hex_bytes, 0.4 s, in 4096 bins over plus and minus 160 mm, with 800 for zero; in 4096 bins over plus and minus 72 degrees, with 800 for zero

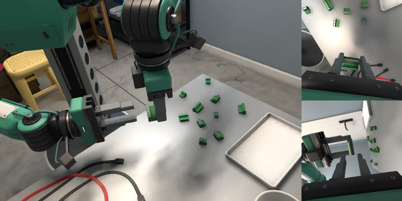R -91 360 390, 98 0 18, 0 100 1, 29. L -22 353 386, 0 100 1, 13 1 -99, 40. Camera 473, -8 64 76, 99 12 0

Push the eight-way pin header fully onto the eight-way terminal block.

803808840800800800BBE7BF8008017F48007FAB8F
